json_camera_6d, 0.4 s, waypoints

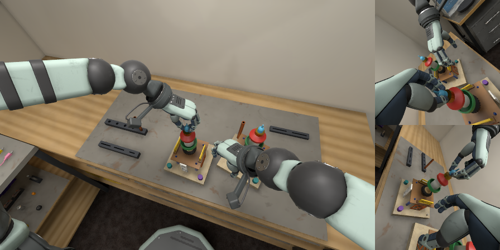R 103 107 486, 7 55 83, -51 -70 50, 59, tips 12 4 104, 20 75 105, 5 75 105, -8 34 56. L -5 6 504, 8 54 84, -99 -3 11, 8, tips 13 -31 104, 20 -51 105, 5 -51 105, -8 -37 46. Base. Camera 675, -7 -55 -83
{"right": {"position": [0.103, 0.107, 0.486], "rotation": [-0.857, 0.460, -0.234, -0.511, -0.699, 0.500], "gripper": 0.059, "thumb": [0.012, 0.004, 0.104], "index": [0.020, 0.075, 0.105], "middle": [0.005, 0.075, 0.105], "ring": [-0.008, 0.034, 0.056]}, "left": {"position": [-0.005, 0.006, 0.504], "rotation": [-0.086, 0.842, -0.533, -0.993, -0.029, 0.115], "gripper": 0.008, "thumb": [0.013, -0.031, 0.104], "index": [0.020, -0.051, 0.105], "middle": [0.005, -0.051, 0.105], "ring": [-0.008, -0.037, 0.046]}, "base": [0.000, 0.000, 0.000]}

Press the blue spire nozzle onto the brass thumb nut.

{"right": {"position": [0.104, 0.107, 0.487], "rotation": [-0.857, 0.459, -0.234, -0.511, -0.699, 0.500], "gripper": 0.059, "thumb": [0.012, 0.004, 0.104], "index": [0.020, 0.075, 0.105], "middle": [0.005, 0.075, 0.105], "ring": [-0.008, 0.034, 0.055]}, "left": {"position": [-0.006, 0.009, 0.508], "rotation": [-0.086, 0.851, -0.518, -0.990, -0.016, 0.138], "gripper": 0.000, "thumb": [0.015, -0.050, 0.097], "index": [0.018, -0.042, 0.101], "middle": [0.005, -0.042, 0.101], "ring": [-0.008, -0.037, 0.046]}, "base": [0.000, 0.000, 0.000]}
